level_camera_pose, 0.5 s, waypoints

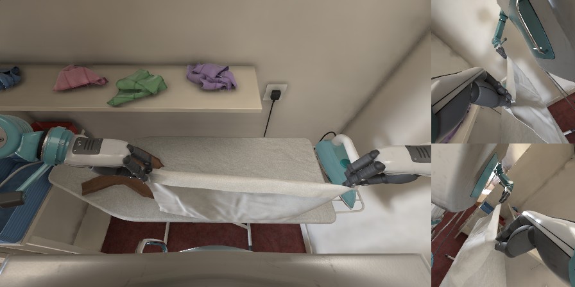R 282 371 171, -36 93 7, -91 -37 17, 0, tips 15 38 123, 21 49 125, 6 40 121. L -157 371 184, 36 93 5, -92 37 -11, 0, tips 14 -42 126, 22 -49 125, 5 -52 125. Base. Head 0 54. Camera 1587, 0 81 58, 100 0 0
R571593293464593507409463517000t500500500i500500500m500500500 L461593296536593505408537489000t500500500i500500500m500500500 B500500500 E500500

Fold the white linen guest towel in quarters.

R570607283464593506408463516000t504526487i497478488m499498498 L460607286536593505408537489000t505464483i496523488m500510495 B500501500
